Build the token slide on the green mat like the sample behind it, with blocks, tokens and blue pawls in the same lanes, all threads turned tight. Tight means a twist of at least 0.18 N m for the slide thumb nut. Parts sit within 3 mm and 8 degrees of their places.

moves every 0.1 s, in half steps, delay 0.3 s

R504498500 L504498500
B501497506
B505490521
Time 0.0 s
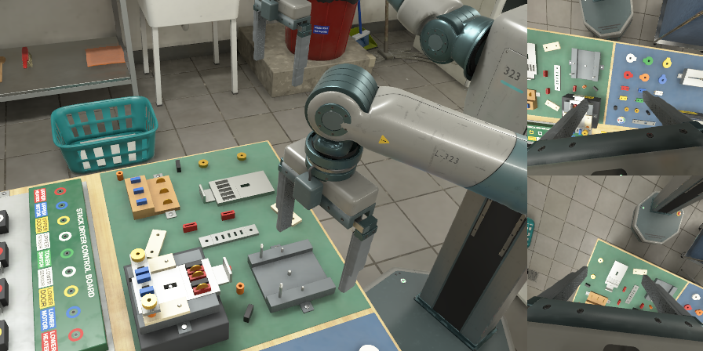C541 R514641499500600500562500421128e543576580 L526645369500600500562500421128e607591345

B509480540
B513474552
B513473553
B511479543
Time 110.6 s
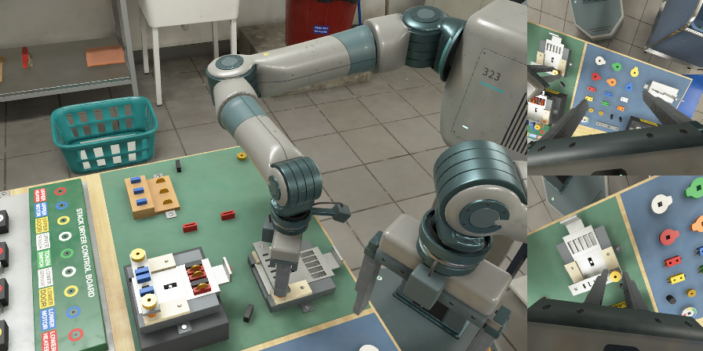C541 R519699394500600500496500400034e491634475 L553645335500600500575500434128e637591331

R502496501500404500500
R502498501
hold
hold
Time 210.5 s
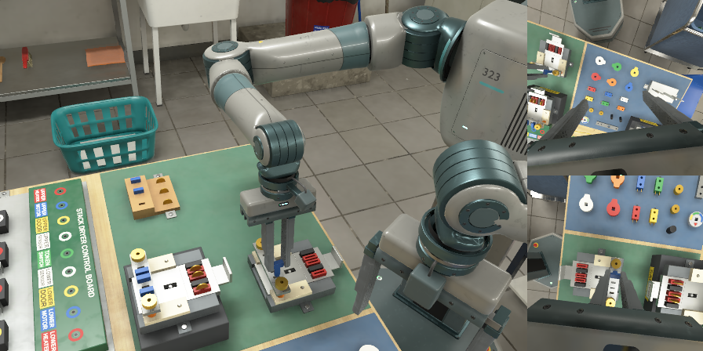C541 R516692400506599484407500464023e488636492 L553645335500600500575500434128e637591331

R500502506
R500502504507500503500
R502504501515500506500
R503502497522500509500
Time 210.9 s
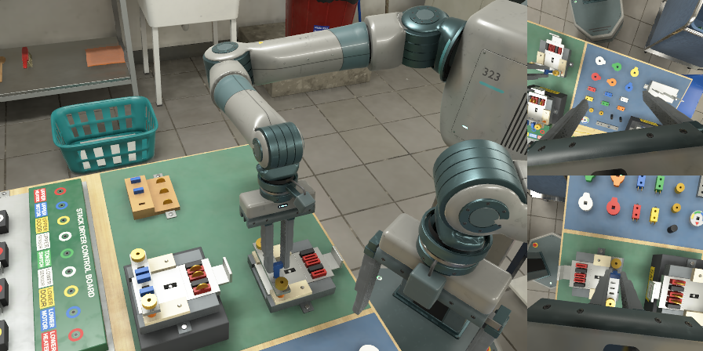C541 R516693400506598484407500464023e488636492 L553645335500600500575500434128e637591331

R505502498526500510500
R505502498522500509500
R503504497
R503506499
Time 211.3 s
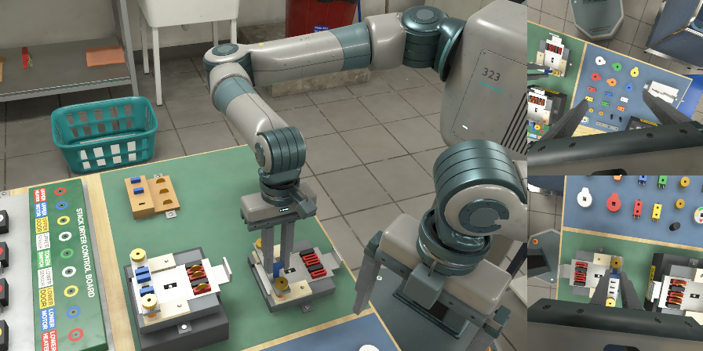C541 R516694400504599488407500463023e488636488 L553645335500600500575500434128e637591331

R503508499
R503510499
R503512499
R503512499
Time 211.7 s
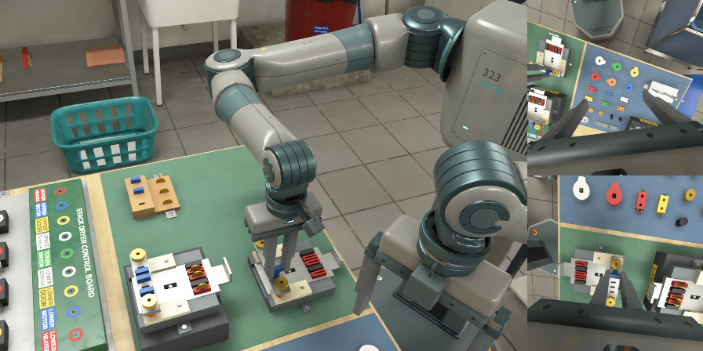C541 R516695400500600500407500464023e490634480 L553645335500600500575500434128e637591331

R502512501
R502510501
R502510501
R502508501
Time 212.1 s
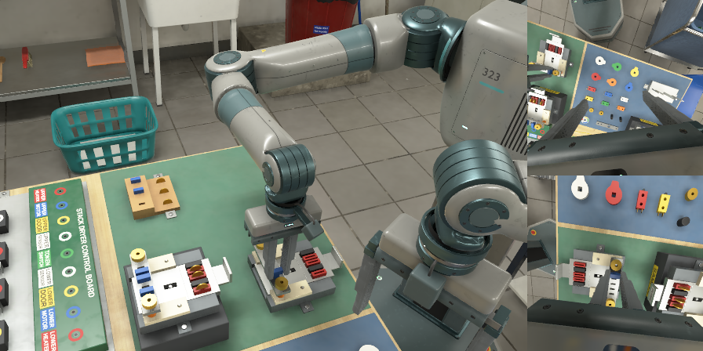C541 R516697400500600500407500463023e490636480 L553645335500600500575500434128e637591331

hold
hold
hold
R504500501500500500515
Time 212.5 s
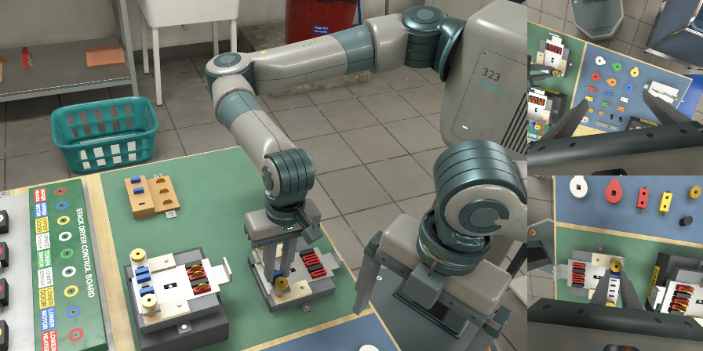C541 R516699400500600500407500463023e490637480 L553645335500600500575500434128e637591331

hold
hold
R502498501
R501486503
R499464502
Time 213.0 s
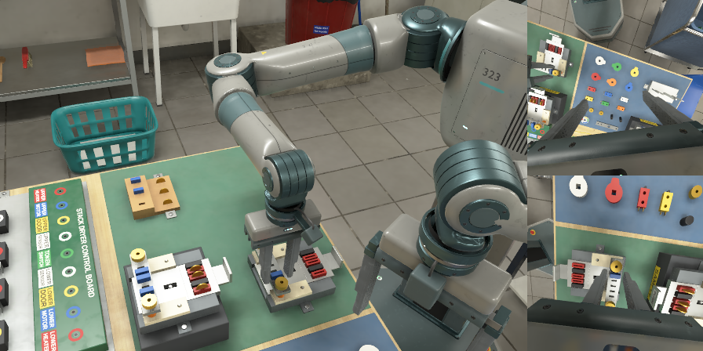C541 R516700400500600500407500463038e490637480 L553645335500600500575500434128e637591331

R483448515
R451450541
R419468569
R394488589
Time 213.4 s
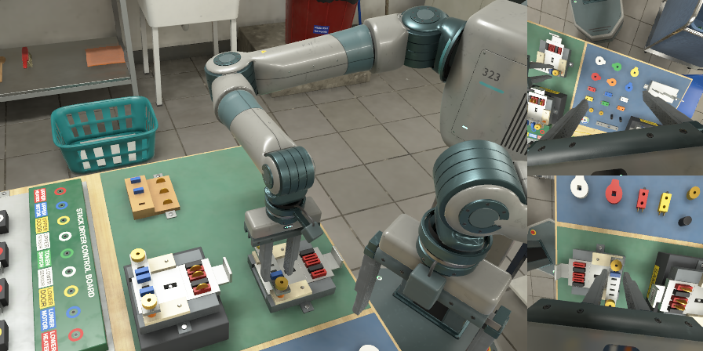C541 R516697400500600500407500463038e490636481 L553645335500600500575500434128e637591331

R384502598
R378508600
R379508598
R379508598e501484595
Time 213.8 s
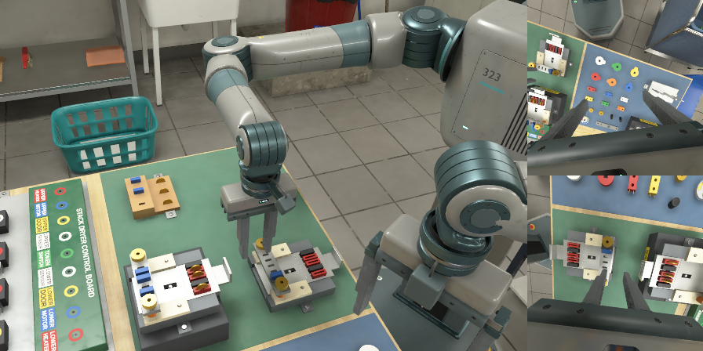C541 R503692410500600500407500463038e487632492 L553645335500600500575500434128e637591331

R381508599e505488586
R381508599e507490576
R380508601e508496566
R378508600e509490559
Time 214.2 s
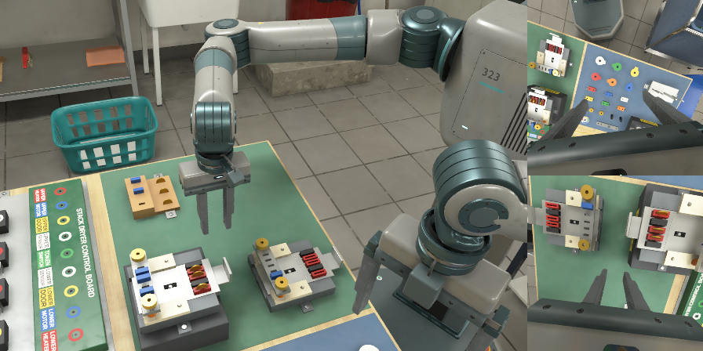C541 R482694427501600500407500463038e487631510 L553645335500600500575500434128e637591331

R379508598e509492549
R382506597
R390508592
R398510584
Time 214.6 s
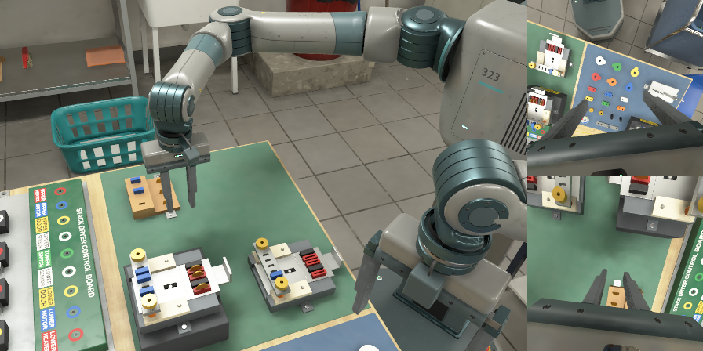C541 R461696443501600500407501463038e488629523 L553645335500600500575500434128e637591331

R416512570
R436516554
R460516536
R477512519
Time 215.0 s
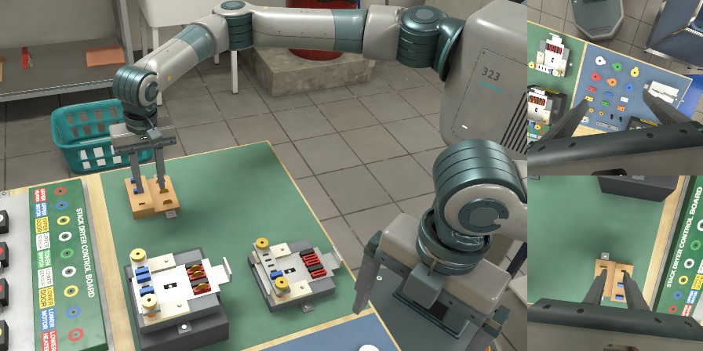C541 R442698458501600500407501463038e489628530 L553645335500600500575500434128e637591331

R492506510
R499502504
hold
hold
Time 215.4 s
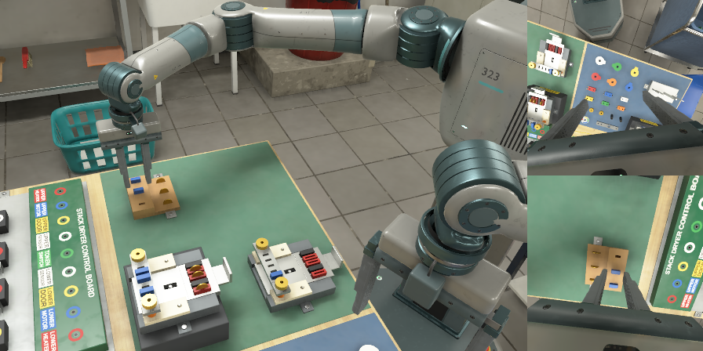C541 R435700464501600500407500463038e490629530 L553645335500600500575500434128e637591331

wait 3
R504496500
hold
hold
R503496499
hold
hold
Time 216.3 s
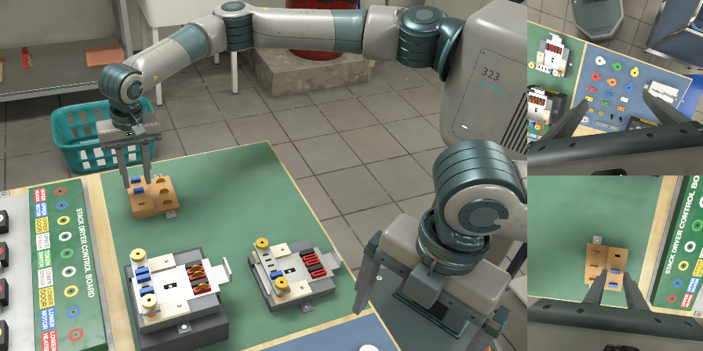C541 R435701464500600500407500463038e490629531 L553645335500600500575500434128e637591331

R503512499
R503526497
R505536498
R504534500
R504522501
hold
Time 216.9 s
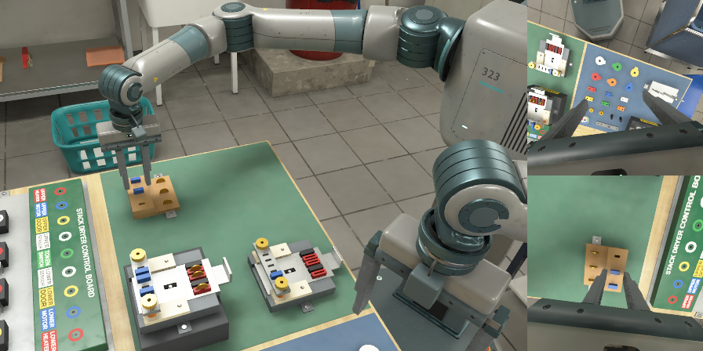C541 R435703464500600500407500463038e490630530 L553645335500600500575500434128e637591331

hold
hold
R503496499500500500462
hold
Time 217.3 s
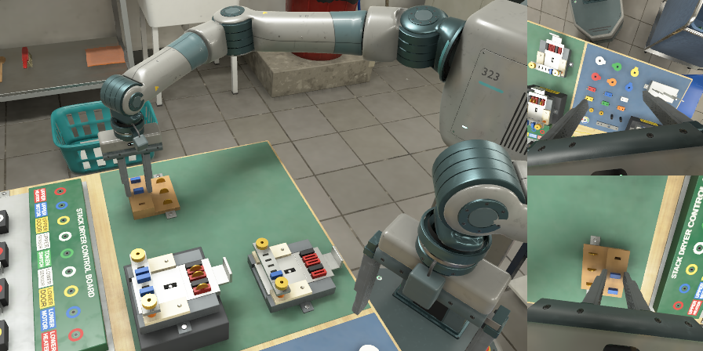C541 R435708464500600500407500463038e490631530 L553645335500600500575500434128e637591331

hold
hold
R504492501
R504472501
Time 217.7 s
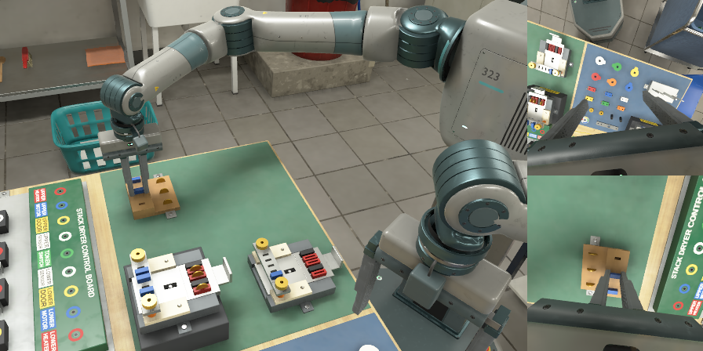C541 R435708464500600500407500463023e490632530 L553645335500600500575500434128e637591331

R504442500
R512404492
R529382481
R562394458498500499500
R595424434494500498500
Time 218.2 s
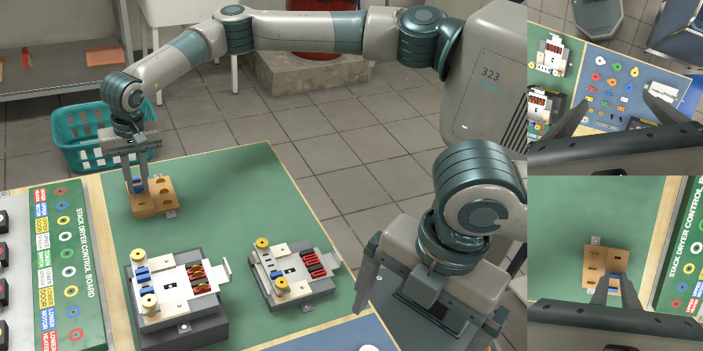C541 R435704464500600500407500463023e490630530 L553645335500600500575500434128e637591331

R620460414493500497500e496494488
R632482406491500494500e495496481
R636494401491500494500e493504469
R638498402491500494500
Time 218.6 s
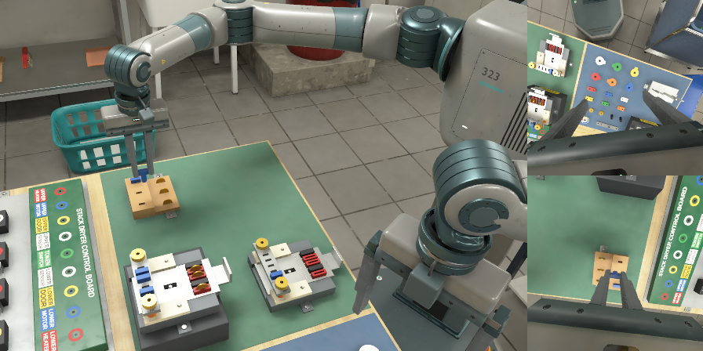C541 R440689460500600499407499464023e489625531 L553645335500600500575500434128e637591331

R638498402491500494500
R638498402491500494500
R638498402491500494500
R638498402491500496500
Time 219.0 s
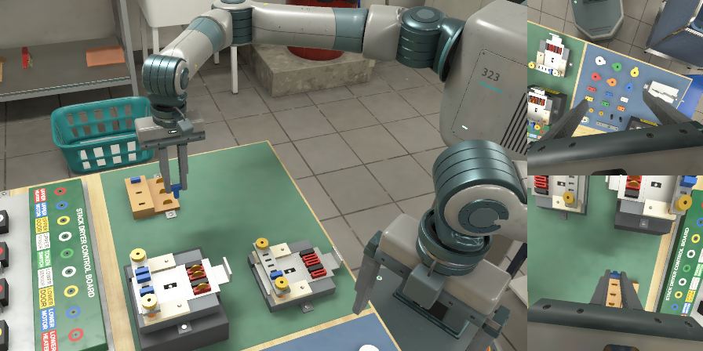C541 R464685443501600494407499464023e489625528 L553645335500600500575500434128e637591331

R636498406491500496500e492512417
R631500408493498497500
R619504416493498495500
R605512425493500495500
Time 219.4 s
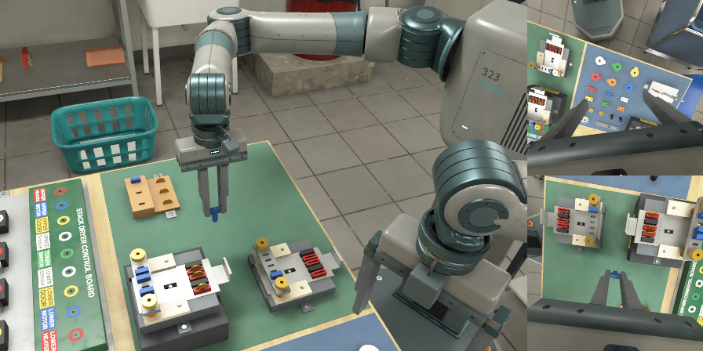C541 R484685428503599490407500464023e487628518 L553645335500600500575500434128e637591331

R580522446
R556528462496500499500
R532526480
R516522491
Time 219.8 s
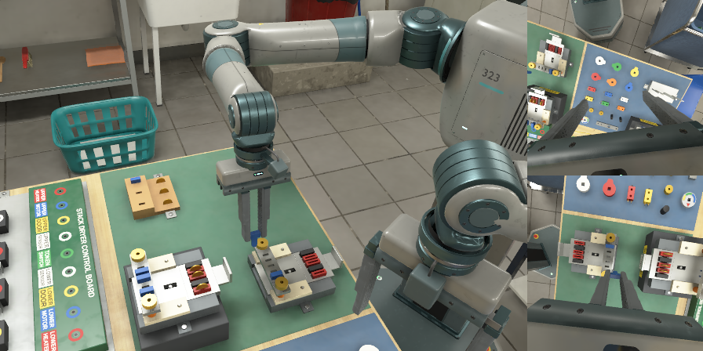C541 R507686412506599486407500463023e486630504 L553645335500600500575500434128e637591331

R507514498
hold
hold
hold
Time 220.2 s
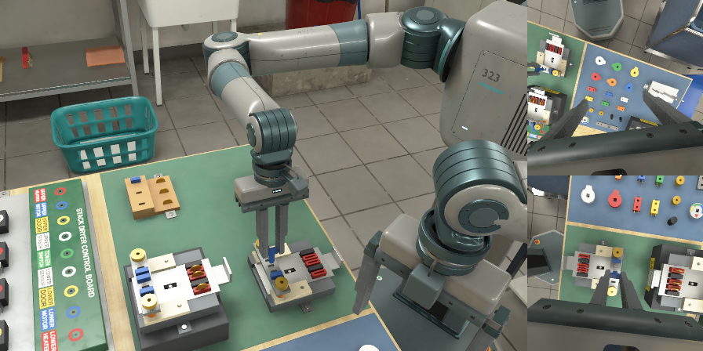C541 R514691407506599484407500463023e487634499 L553645335500600500575500434128e637591331

R502498501
hold
hold
R501500503
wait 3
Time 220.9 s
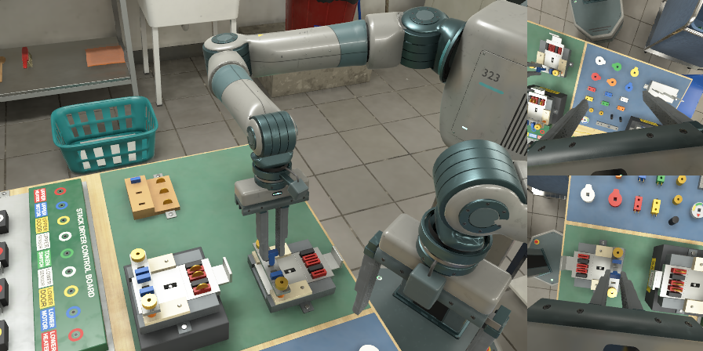C541 R514692407506599484407500463023e487634499 L553645335500600500575500434128e637591331

hold
R502502501
R501506503
R501508503
R501506503
R500502504
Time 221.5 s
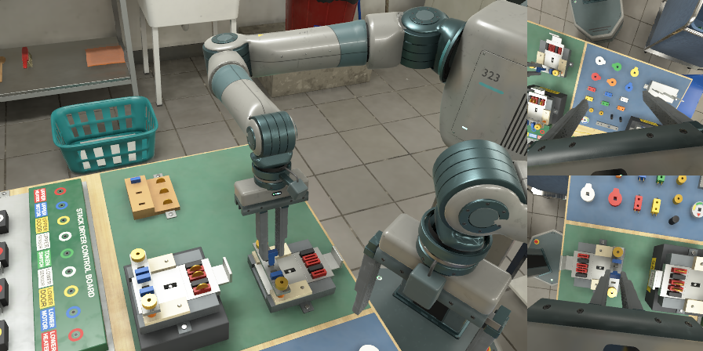C541 R514692407506599484407500463023e487634499 L553645335500600500575500434128e637591331

R500502506
R500504504507500503500
R503502499517500507500
R503502497524502510500
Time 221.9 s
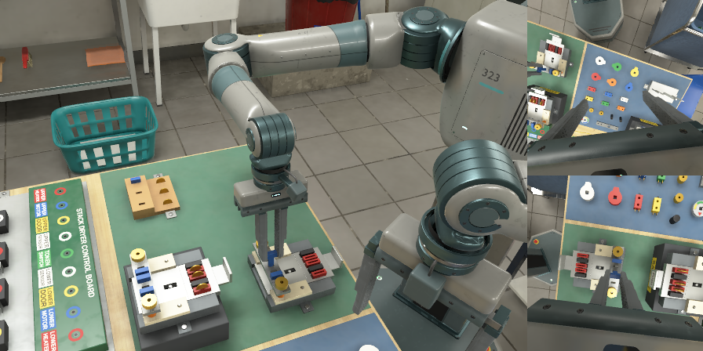C541 R513693407506599484407500463023e487635500 L553645335500600500575500434128e637591331

R506502496526500510500
R503502497520500508500
R505504498
R503506499
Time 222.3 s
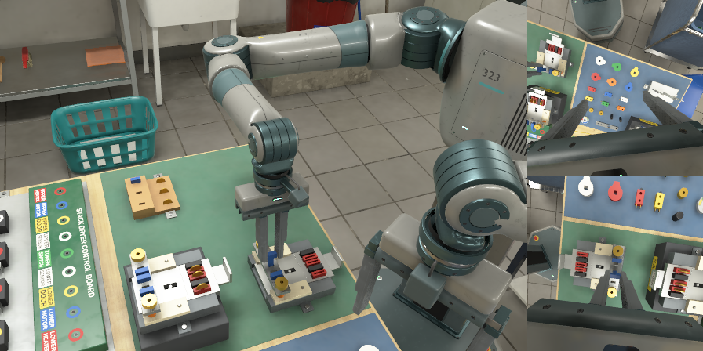C541 R513694407504600491407500463023e487634495 L553645335500600500575500434128e637591331

R503508499
R503510499499500502500
R503512499
R503512499
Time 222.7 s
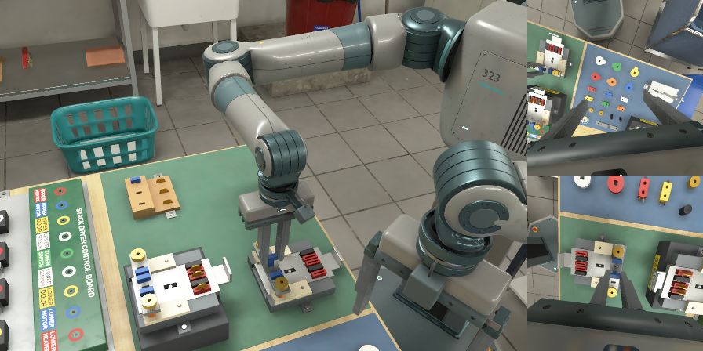C541 R514695407501600500407501463023e488634488 L553645335500600500575500433128e637591331

R502512501
R502510501
R502510501
R502508501
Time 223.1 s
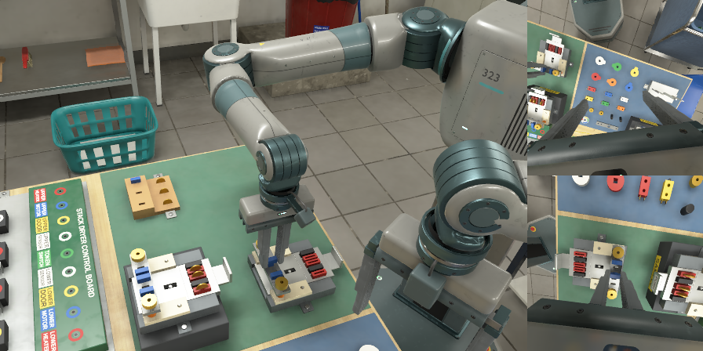C541 R514697406500600500407500463023e488635488 L553645335500600500575500434128e637591331

hold
hold
R502500501500500500515
hold
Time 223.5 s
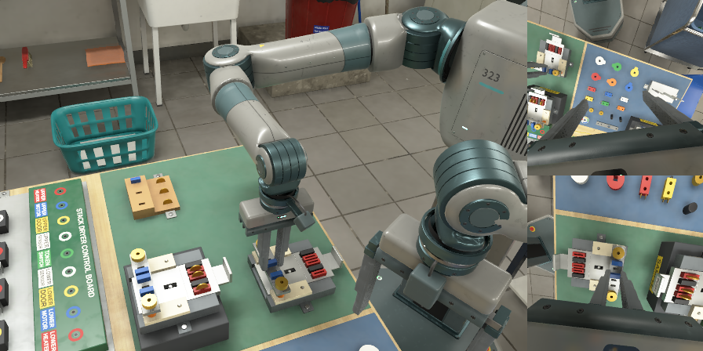C541 R514699406500600500407500463023e488636488 L553645335500600500575500434128e637591331

hold
R502482501
R501456503
R479444522
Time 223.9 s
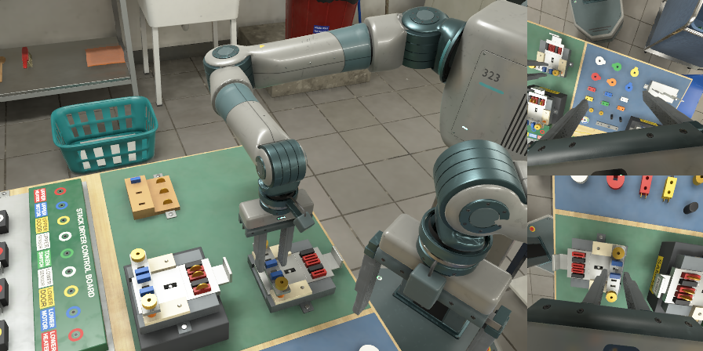C541 R514700406500600500407500463038e488636488 L553645335500600500575500434128e637591331

R443454551e489468560
R408474580
R386492597
R380504603
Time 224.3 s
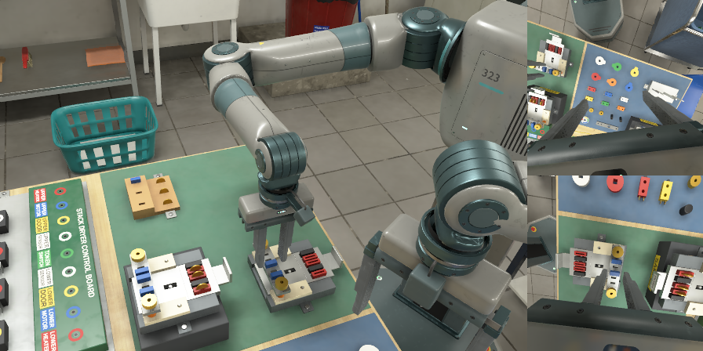C541 R513695407500600500407500463038e488634488 L553645335500600500575500434128e637591331

R379508605
R380508603
R380508603
R379508605
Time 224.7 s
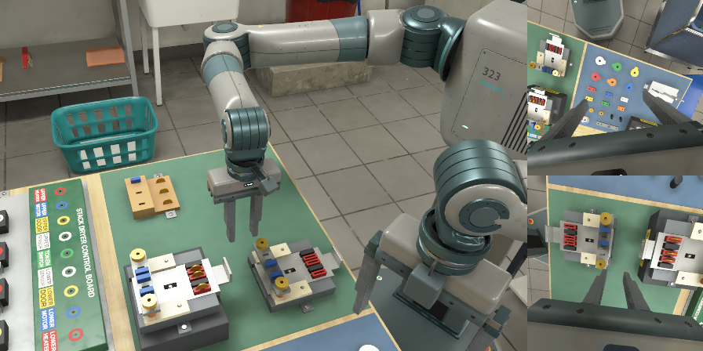C541 R496692421500600500407500463038e486630506 L553645335500600500575500434128e637591331

R379508605
R377508604
R380508603
R380508603e509490538
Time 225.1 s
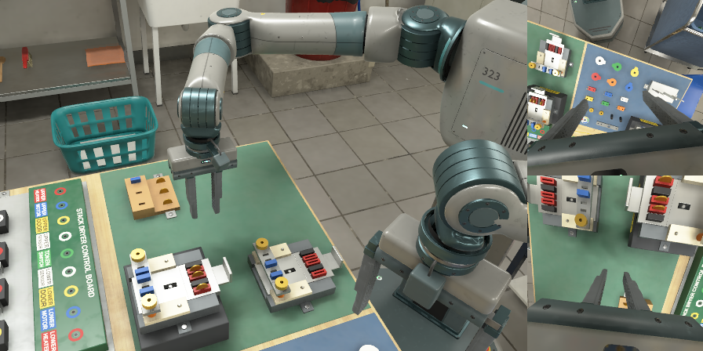C541 R475694438501600500407500463038e488629523 L553645335500600500575500434128e637591331

R382508602e505488526
R387508595
R399510587
R418512571
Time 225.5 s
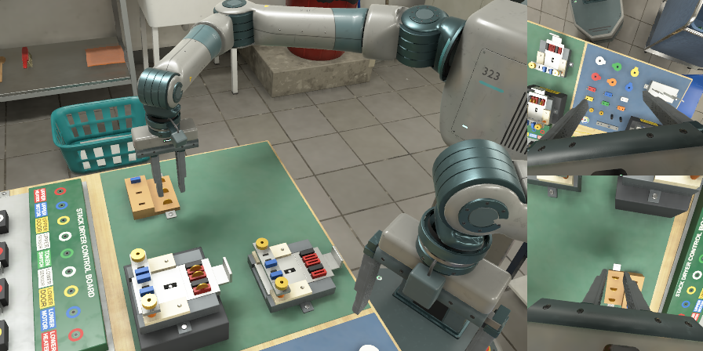C541 R454696455501600500407501463038e490628533 L553645335500600500575500434128e637591331

R440516554
R461514534
R480510518
R493506508
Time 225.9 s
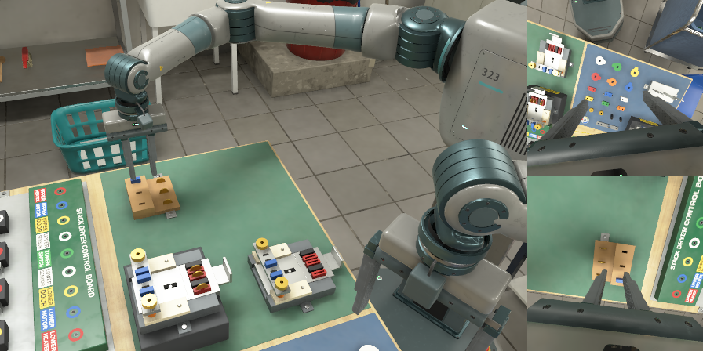C541 R436698470501600499407501463038e491627536 L553645335500600500575500434128e637591331

hold
hold
hold
hold
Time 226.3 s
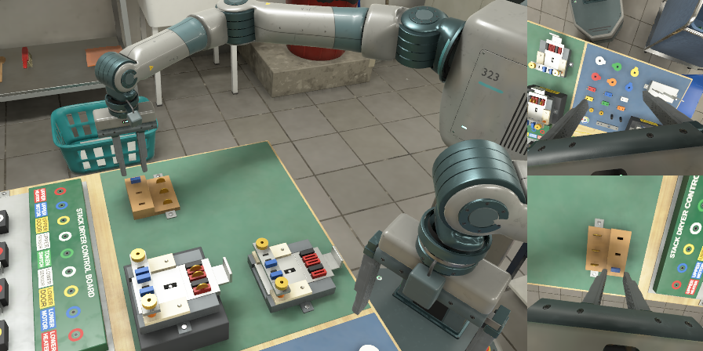C541 R431701475500600500407500463038e491627536 L553645335500600500575500434128e637591331

hold
hold
R504496500
hold
hold
R503496499
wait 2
R503498499
R503512499
R504526500
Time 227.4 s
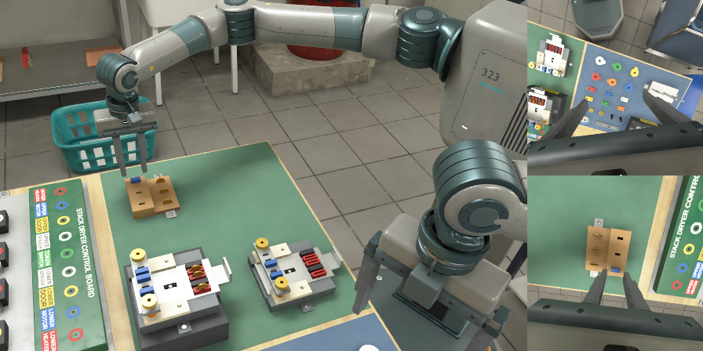C541 R431701475500600500407500463038e491627536 L553645335500600500575500434128e637591331

R504534500
R504532501
R503520499
hold
hold
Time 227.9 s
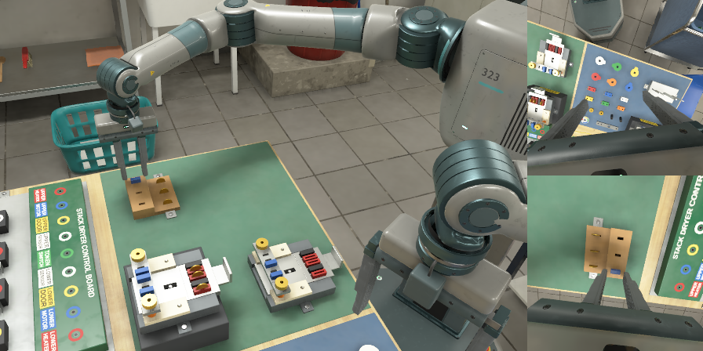C541 R431705474500600500407500463038e491629535 L553645335500600500575500434128e637591331

R502498501
hold
hold
R503496499500500500462
R504496500
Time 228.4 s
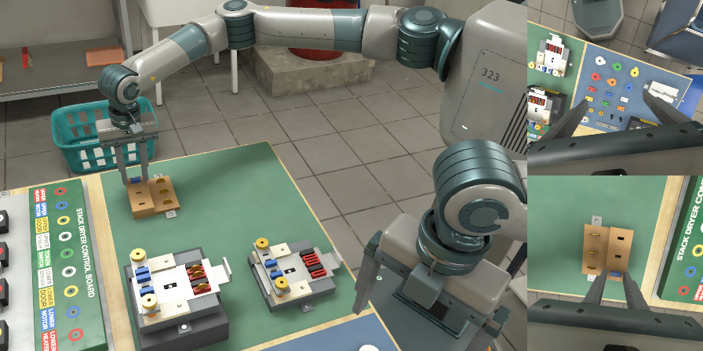C541 R431708474500600500407500463038e491630535 L553645335500600500575500434128e637591331

hold
hold
R502484501
R502460501
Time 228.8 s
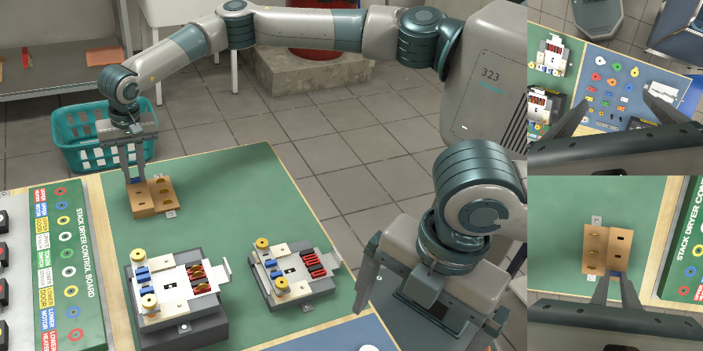C541 R431708474500600500407500463023e491630535 L553645335500600500575500434128e637591331

R506424496
R516390491
R539384472498500499500
R573404447496500499500
R601438424494500498500
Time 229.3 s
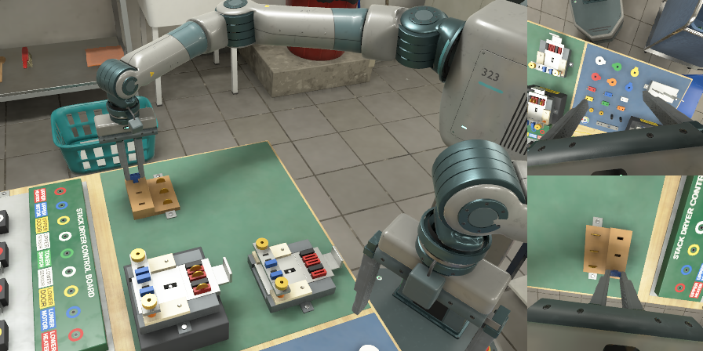C541 R431703474500600500407500463023e491628535 L553645335500600500575500434128e637591331

R620466408495500496500
R629484403493500495500
R632490400493500495500e493502476
R632494402491500494500e490500466
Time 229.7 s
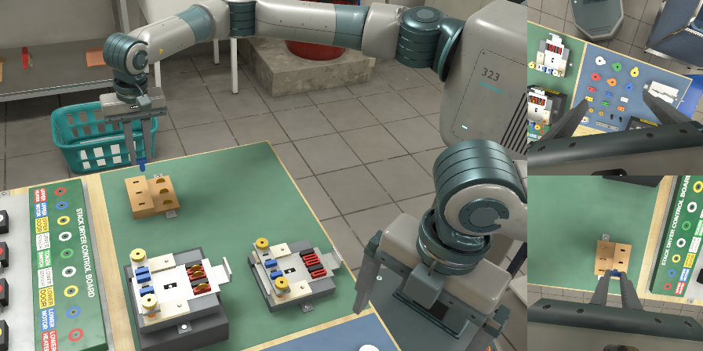C541 R440686467500600498407499463023e491624537 L553645335500600500575500434128e637591331

R632492402491500494500
R632492400491500494500
R630494399491500496500
R630494399493500497500
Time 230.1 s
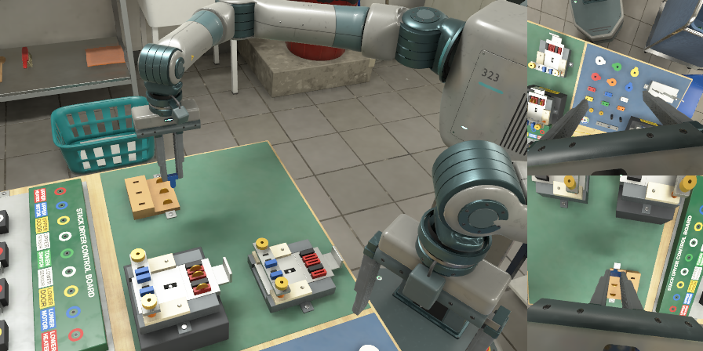C541 R461684451501600495407499464023e490624534 L553645335500600500575500434128e637592331

R630492401493500495500
R629494403493500495500
R623498407491500494500e490510410
R611508415
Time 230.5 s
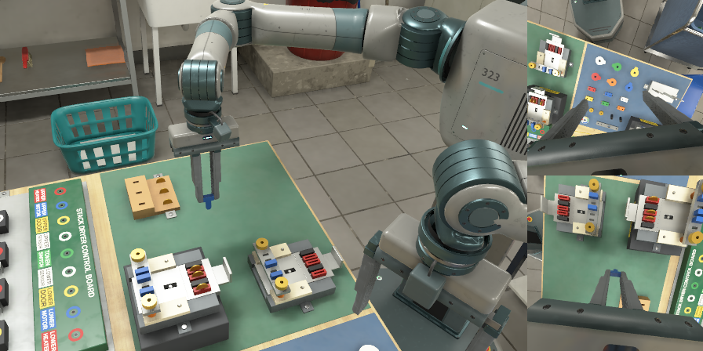C541 R482683435503599490407499464023e488625526 L553645335500600500575500434128e637591331

R594520430493500497500
R572530449
R548538465
R527536481
